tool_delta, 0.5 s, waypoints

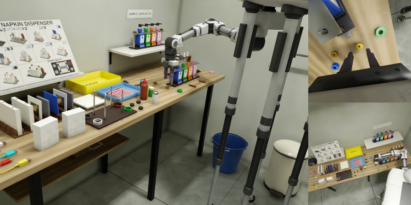R 129 506 1683, 1 100 0, 64 -1 -77, 39. Base. Camera 581, 3 38 93, 100 -8 0

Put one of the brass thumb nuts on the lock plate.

R500500525500500500500 B500500500
